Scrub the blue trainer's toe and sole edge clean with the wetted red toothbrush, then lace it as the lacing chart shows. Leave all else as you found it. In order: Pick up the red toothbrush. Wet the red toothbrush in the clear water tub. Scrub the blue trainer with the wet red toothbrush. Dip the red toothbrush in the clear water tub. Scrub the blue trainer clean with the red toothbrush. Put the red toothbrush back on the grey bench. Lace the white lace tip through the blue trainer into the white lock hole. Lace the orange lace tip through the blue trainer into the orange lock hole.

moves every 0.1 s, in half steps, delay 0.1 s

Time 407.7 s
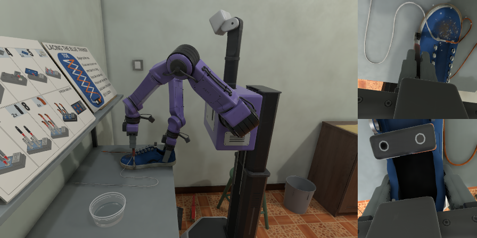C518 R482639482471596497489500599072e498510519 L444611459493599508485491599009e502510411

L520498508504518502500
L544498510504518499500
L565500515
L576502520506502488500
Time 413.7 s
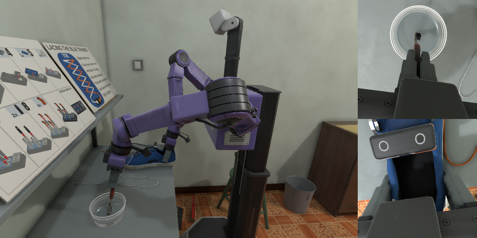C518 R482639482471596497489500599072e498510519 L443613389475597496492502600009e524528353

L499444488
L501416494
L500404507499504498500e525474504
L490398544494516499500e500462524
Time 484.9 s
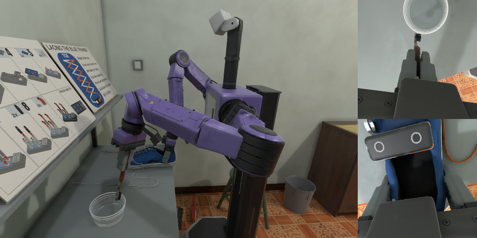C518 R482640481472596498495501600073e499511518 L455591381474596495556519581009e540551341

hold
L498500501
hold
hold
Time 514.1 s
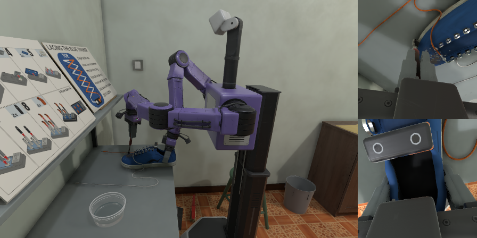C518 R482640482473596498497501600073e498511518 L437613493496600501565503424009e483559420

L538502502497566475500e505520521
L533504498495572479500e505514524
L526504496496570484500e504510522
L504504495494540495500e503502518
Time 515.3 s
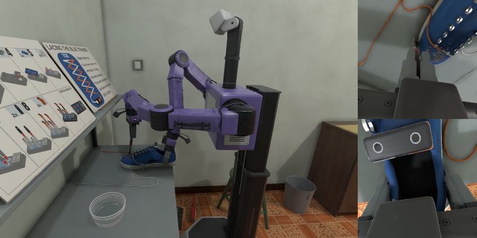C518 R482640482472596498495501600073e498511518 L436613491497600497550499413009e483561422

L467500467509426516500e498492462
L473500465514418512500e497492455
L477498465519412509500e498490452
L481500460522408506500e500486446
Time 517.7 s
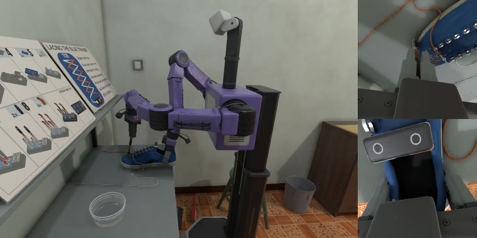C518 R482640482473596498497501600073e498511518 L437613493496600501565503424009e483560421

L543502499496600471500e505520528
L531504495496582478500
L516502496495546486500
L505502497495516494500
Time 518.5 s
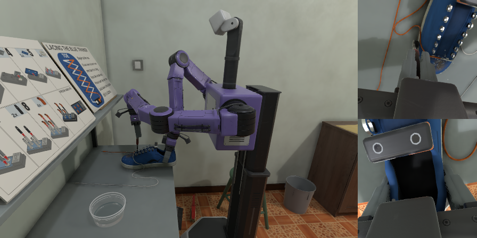C518 R482640482473596498496501600073e498511518 L445613494511599499515497401009e483564423

L489502495494488499500
L477502495494476505500
L464502491492464513500
L453504487491456521500
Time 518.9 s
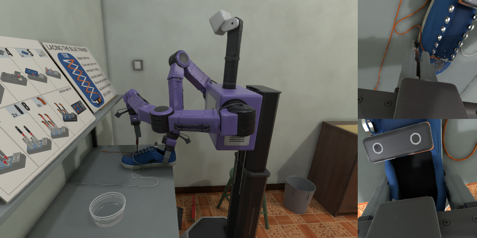C518 R482640482473596498496501600073e498511518 L444613494511599499521497402009e483563424

L453504482490450524500e500488493
L455504478493446525500e498492484
L460504475498442521500e497492475
L463504470504436519500e494492465
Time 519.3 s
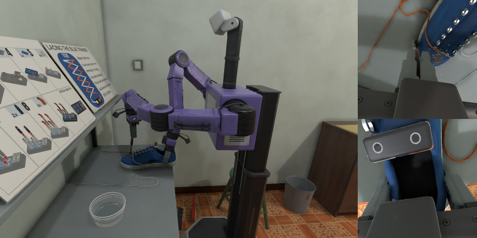C518 R482640482472596498495501600073e498511518 L437613492500600498547499412009e483562423

L467502467507430517500e495488459
L470500465510422515500e498488452
L474498464515414511500e498488452
L478498462520408508500e500488446
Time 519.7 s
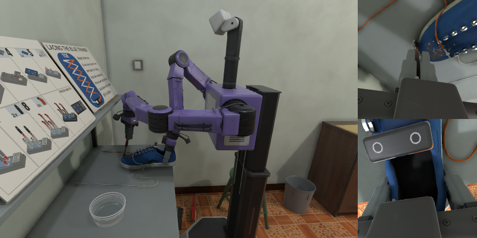C518 R482640482472596498495501600073e498511518 L432613487489599502577510437009e482560415

L482498458522404504500e502486444
L488500449530404501500e507492424
L496500436542404497500e519500393
L496500436542422497500e521510396
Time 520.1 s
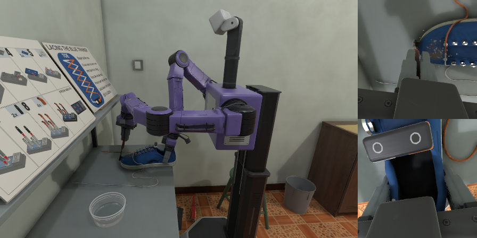C518 R482640482472596498495501600073e498511518 L428613481480598509597521488009e483559404

L488502452528452495500
L483502476511478495500
L484502494
L488500501
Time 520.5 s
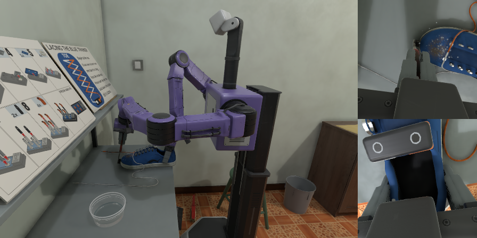C518 R482640482472596498495501600073e498511519 L427613472476595520595519525009e485560391

hold
hold
hold
L510472476497502512500
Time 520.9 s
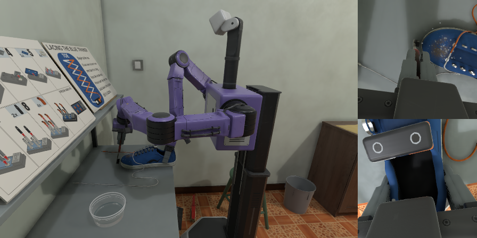C518 R482640482472596498496501600073e498511518 L425612472475595520595519526009e485560391

L524446448492502523500
L542438418490506517500e536466413
L552454404490510500500e541478414
L555480402490514480500
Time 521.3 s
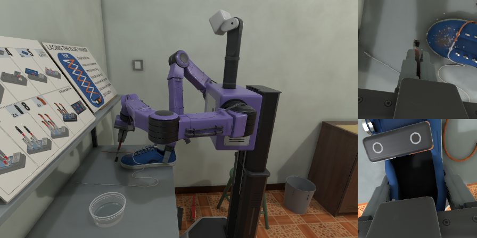C518 R482640482472596498496501600073e498511518 L429606465467593517593529524009e489556382

L557500405491516467500
L560518412492518461500
L560532422494518460500e530510456
L540538446496514466500
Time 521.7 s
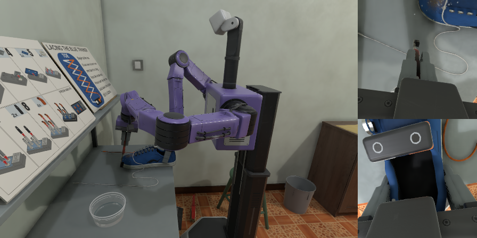C518 R482640482472596498496501600073e498511518 L439604449481597515597517515009e495554370

L515540472499508474500
L497538490
L494538499500502493500
L497536500
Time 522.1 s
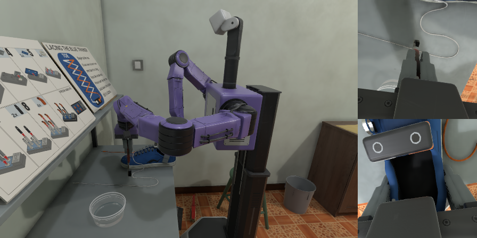C518 R482640482472596498496501600073e498511518 L444610442498599514600501509009e497557368

L498532501
L498522501
hold
hold
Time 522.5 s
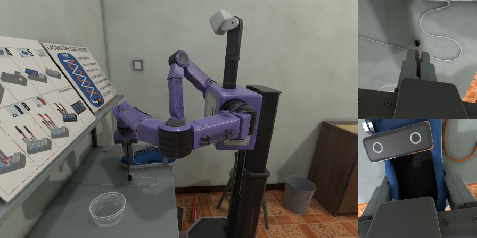C518 R482640482472596498496501600073e498511518 L444615442499599514600500508009e497559368

L497502500
hold
hold
hold
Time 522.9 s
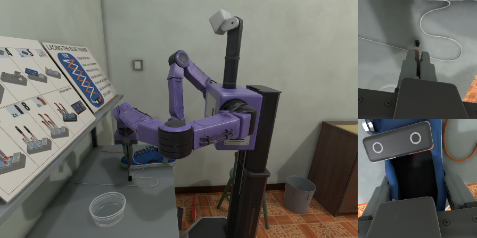C518 R482640482472596498496501600073e498511518 L444616442499599514600500508009e497559368

L498502501500500500509
hold
L498504501
hold
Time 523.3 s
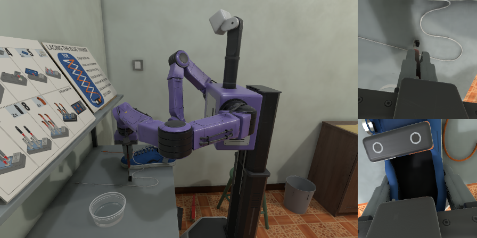C518 R482640482472596498496501600073e498511518 L444616442499599514600500508009e497559368

L497508500494500499500
L498510497489500498500
L497512495484500499500
L498514494482500498500e487498519
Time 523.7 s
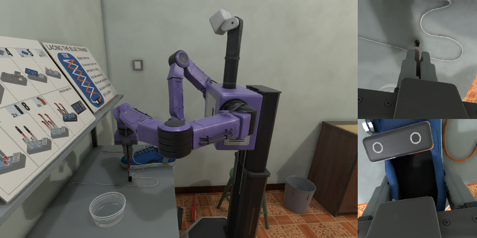C518 R482640482472596498496501600073e498511518 L444616441499599513600500508010e496559369

L498516494482500498509
L498518494483500497500
hold
hold
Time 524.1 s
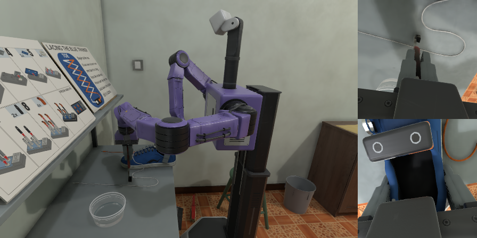C518 R482640482472596498496501600073e498511518 L444617441500600503600500508010e494558372

L499508498497500500500
hold
hold
L497506500
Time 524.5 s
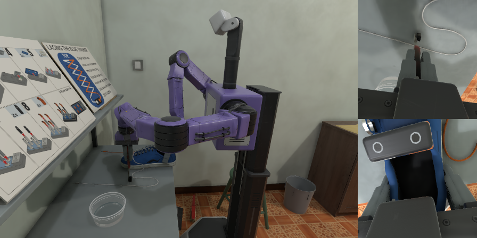C518 R482640482472596498496501600073e498511518 L444618440500600500600500508010e494557373

hold
hold
L497504500500500500490
hold
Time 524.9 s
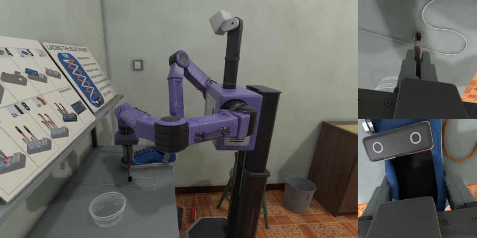C518 R482640482472596498496501600073e498511518 L444618440500600500600500508010e494557373

L498502501
L498500501
L498486501
L498468501
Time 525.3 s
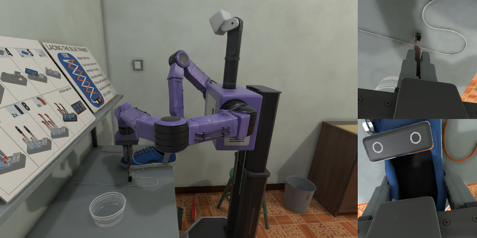C518 R482640482472596498496501600073e498511518 L444618440500600500600500508009e494557373

L497452500
L498448501e500476503
L498462501499500498500
hold
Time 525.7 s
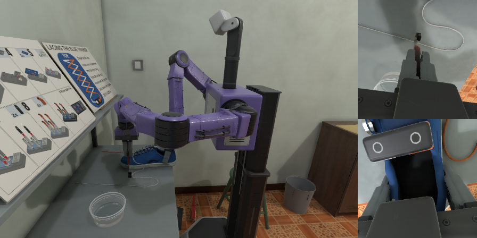C518 R482640482472596498496501600073e498511518 L444611440500600500600500508009e494554373

hold
hold
hold
L499458474499480506500
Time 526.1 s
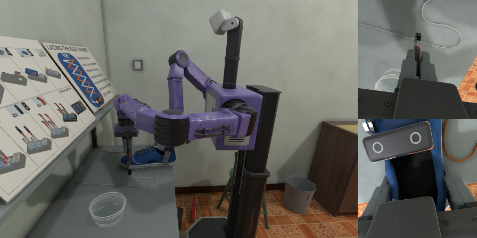C518 R482640482472596498496501600073e498511518 L444609440500600500600500508009e494552373

L502422444501462512500
L510416404502446516500e564458427
L520442377502442516500e583480411
L525470356502442516500e600500403
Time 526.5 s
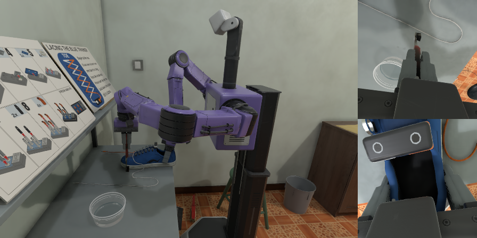C518 R482640482472596498496501600073e498511518 L445599433494600500597506525009e499547367

L526482348502442516500e612512405
L530490346504442516500
L531494345504442516500
L532496346507442517500
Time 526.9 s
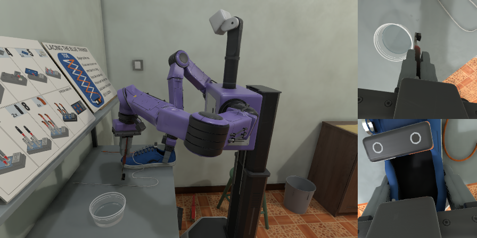C518 R482640482472596498496501600073e498511518 L449594408484599498581514556009e517548351

L529498356507444517500
L520500397505460511500
L510502446
L502502482
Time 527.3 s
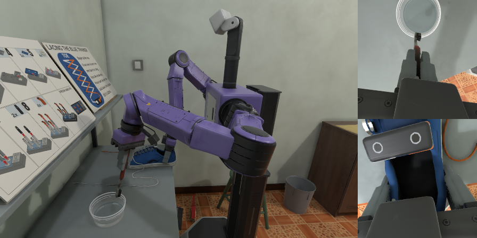C518 R482640482472596498496501600073e498511518 L455593384475597497558518579009e538553341

hold
hold
hold
R496504505 L471524514
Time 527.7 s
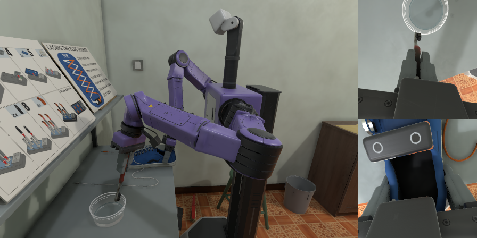C518 R482640482472596498496501600073e498511518 L455594382475597496556518581009e540553341

R496502505 L444548528
R496500505502508499500 L430566536500500500500
R496500505502512499500 L436570534e440512519
R500500503502512499500 L458568523e461516514
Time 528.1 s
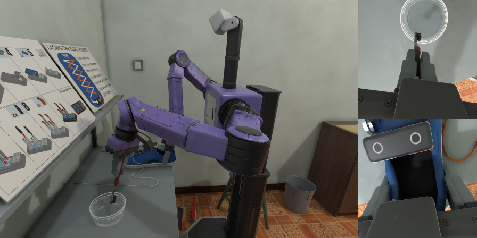C518 R482640482472596499497501600073e498511518 L448600385476597496556518581009e533552343

R503502500 L478566511
R503504500 L491564504
R501508502 L494562499
L490542493
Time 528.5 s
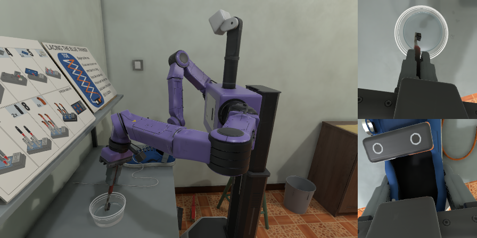C518 R482640482473596500502501600073e498511517 L443611388475597496556518581009e527555345

L489520488
R501508502502500499500 L501508504
L515506521
L513504518
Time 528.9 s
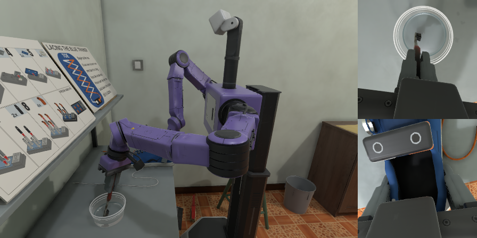C518 R482640482472596500502501600073e498511517 L441616387475597496556518581009e526556345

L500496500
L493470490
L493442493
L499416498
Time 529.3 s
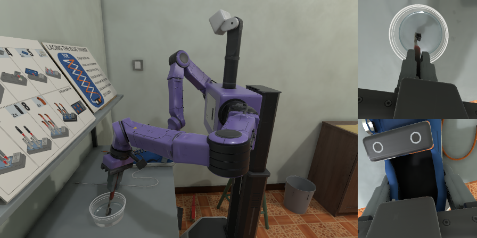C518 R482640482472596500502501600073e498511517 L443616388475597496556518581009e527556345

L503404508
L510398542498508497500e484474509
L515400583494520495500
L512422619491538491500
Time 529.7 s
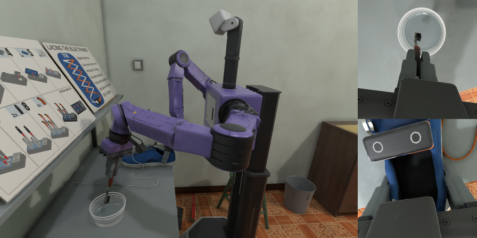C518 R482640482472596500502501600073e498511517 L443600389474597496556518581009e527551345

L503446641487554489500
L490480655486572483500e396468577
L482504663484584482500e387484593
L478518668483592483500e388496608
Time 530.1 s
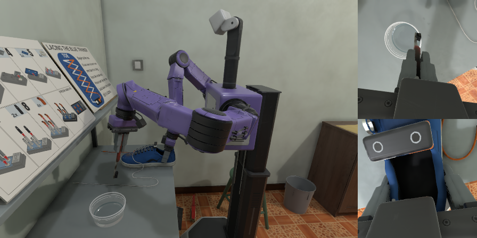C518 R482640482472596500502501600073e498511517 L444589411479598496577519560009e514544354

L480522672485596486500e396504616
L485524671486596488500e406510626
L485524671489596488500e418518633
L486522670490596485500e429524645
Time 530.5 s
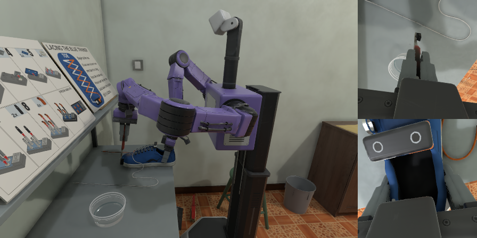C518 R482640482472596500502501600073e498511517 L441592440487599495599513509009e495544373

L489518670492596481500e443528654
L504514670492598486500e457530656
L517514668493598490500e476528648
L535522659496598491500e489536636
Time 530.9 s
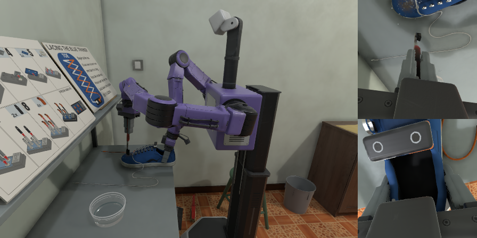C518 R482640482472596500502501600073e499511517 L439595468495600494589502454009e484548399

L548534645498596484500e501542628
L562548618503596473500e506552604
L575556587506596467500e509558577
L597562549509596464500e505566528
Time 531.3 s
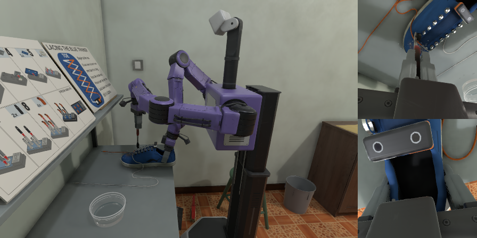C518 R482640482472596500502501600073e499511517 L447600494501600494549494413009e483554422

L610560520511590467500e501566494
L584544501509564479500e499550481
L546522496
hold
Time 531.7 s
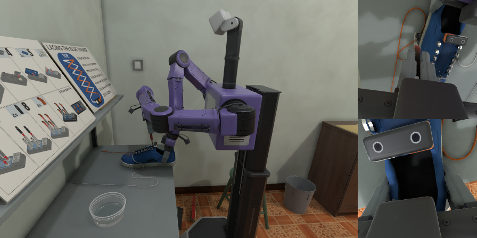C518 R482640482472596500502501600073e499511517 L463610500516599495498495400009e484565425

hold
L498502501499500498500
hold
hold
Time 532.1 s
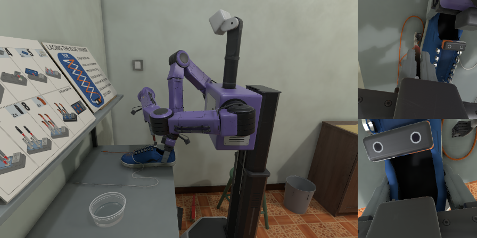C518 R482640482472596500502501600073e498511517 L465611499518598494493495400009e484566424

hold
L501516494499500498500
L505528489499502496500
L504528482
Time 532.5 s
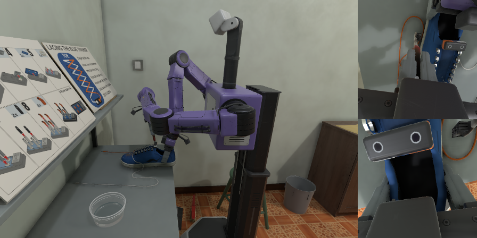C518 R482640482472596500502501600073e498511517 L465611499518598494493495400009e484566424

L499516478502498499500
L488504484499486506500
L474500491497476512500
L454500498496478522500e500498500
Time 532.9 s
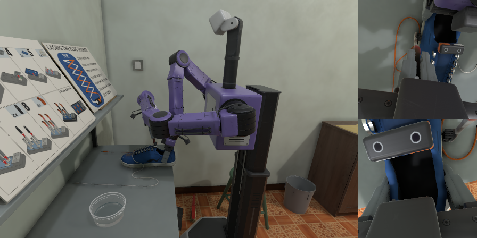C518 R482640482472596500502501600073e498511517 L465615496519598495495496400009e483568421

L437500501497484530500
L420500501497486527500
L408500499498482521500
L412500497496472518500e504492529
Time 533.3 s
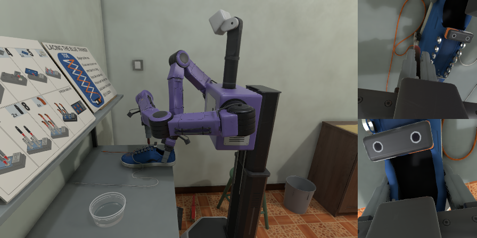C518 R482640482472596500502500600073e499511517 L456615497507600496507496400009e483568421

L423500496496462518500
L442500495497460517500
L457500494497468517500
L483500497497498507500
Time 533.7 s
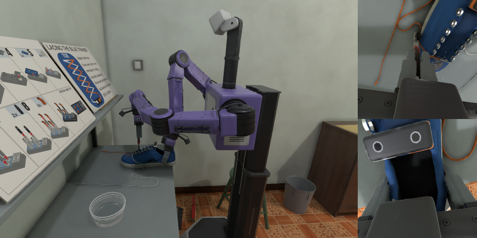C518 R482640482472596500501501600073e498511517 L443615496499600495526496404009e484566425

L506500501498528497500
L522500504499542488500e501510504
L530500503500538486500e503514498
L534500500500512490500
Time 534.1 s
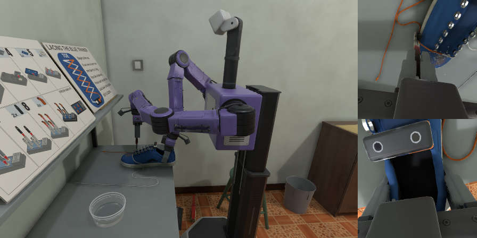C518 R482640482472596500501501600073e498511517 L443615496497600495519495402009e484566426

L545500497500488490500
L562500497500486490500
L573502495496496488500
L580502494495506479500e500502483
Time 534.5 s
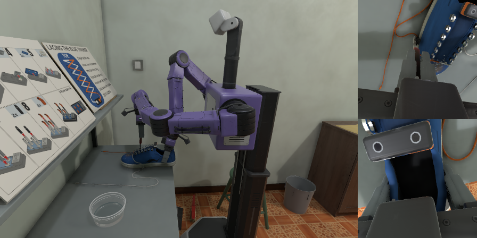C518 R482640482472596500501501600073e498511517 L449614497501600497517497401009e483567422

L576504492496510471500
L566504489496526466500
L552504490501544470500
L521502492504552485500
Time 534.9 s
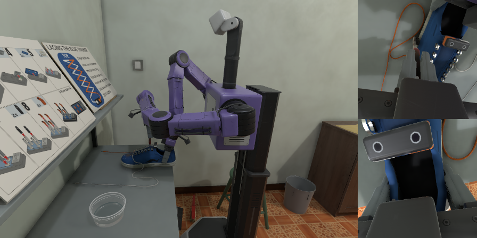C518 R482640482472596499500501600073e498511517 L462615496513599496509495401009e483568420

L490500497503550500500e504516509
L461498501500534517500e504512512
L440500502500514527500e503510510
L422500502500498527500e503502510
